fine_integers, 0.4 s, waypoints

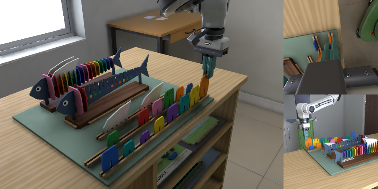R 637 43 899, 0 0 -100, -93 -37 0, 3. Camera 25 604 1259, 78 -40 -48, -47 -88 -2
63673,4323,89943,-25989,17598,37,321

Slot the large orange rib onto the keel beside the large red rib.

64034,5568,97862,-26690,16476,-4,20
